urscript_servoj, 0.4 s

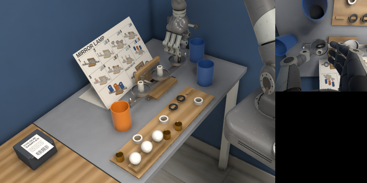R joints 27 40 15 86 -28 65 -125, 651 -170 163, 0 3 -100, -13 99 3, 51, tips 0 -38 176, 30 36 178, 0 36 178, -30 37 178. Torso joints 814. Base. Camera -240 796 948, 62 -48 -62, -66 -74 -9
servoj([0.4776, 0.6967, 0.2685, 1.5071, -0.4847, 1.1412, -2.1780])
rq_move(169)
set_thumb([0.000, -0.038, 0.176])
set_index([0.030, 0.036, 0.178])
set_middle([0.000, 0.036, 0.178])
set_ring([-0.030, 0.037, 0.178])
set_torso([0.814])
set_base([0.000, 0.000, 0.0000])

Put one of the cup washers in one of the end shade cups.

servoj([0.5087, 0.7072, 0.3115, 1.5149, -0.5219, 1.1372, -2.3695])
set_thumb([0.000, -0.039, 0.176])
set_base([0.000, 0.000, -0.0002])
